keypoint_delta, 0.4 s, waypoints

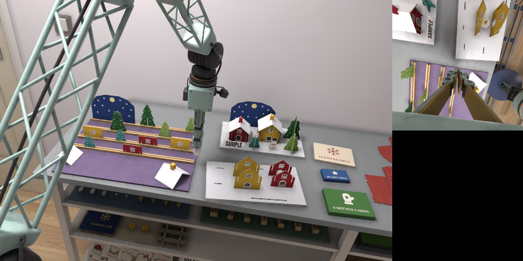R 45 742 1000, -2 100 0, -12 -1 -99, 2. Camera 857, 3 57 82, 100 -5 0

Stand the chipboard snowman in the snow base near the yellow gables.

R621506484503499497506499505
